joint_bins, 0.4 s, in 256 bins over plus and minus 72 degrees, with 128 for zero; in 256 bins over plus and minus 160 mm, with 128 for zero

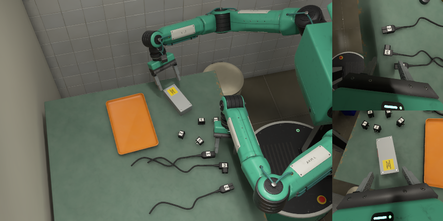R joints 61 33 -46 74 -86 103 -79, 657 -201 60, -25 53 -81, 90 43 0, 84. L joints 94 31 -99 119 -98 107 165, 486 159 76, 11 43 -90, 98 -21 1, 61. Torso joints 582. Camera 801 859 1577, -6 -52 -85, -99 14 -1

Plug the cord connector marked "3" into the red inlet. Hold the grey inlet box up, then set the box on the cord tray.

127 128 128 128 127 127 127 195 127 128 125 126 128 126 129 141 135
